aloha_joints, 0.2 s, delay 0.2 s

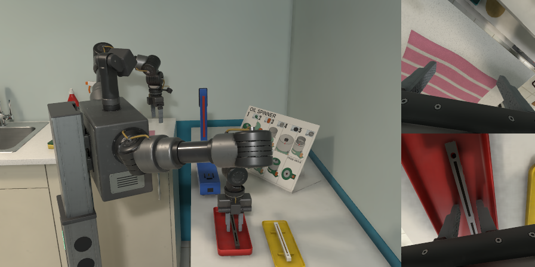R joints 113 54 -127 138 -68 -4 -79, 364 -342 869, 0 0 -100, 92 -38 0, 30. L joints -12 123 11 118 -71 27 129, 375 509 1035, 0 0 -100, 0 -100 0, 110. Torso joints 678. Camera -207 -1361 1618, 38 86 -33, 91 -41 -2
[-0.209, 2.150, 0.198, 2.056, -1.243, 0.472, 2.255, 1.00, 1.979, 0.936, -2.217, 2.405, -1.183, -0.066, -1.372, 0.27, 0.678]

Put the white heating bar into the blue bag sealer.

[-0.208, 2.149, 0.198, 2.056, -1.243, 0.471, 2.255, 1.00, 2.023, 0.942, -2.203, 2.422, -1.204, -0.019, -1.357, 0.27, 0.679]
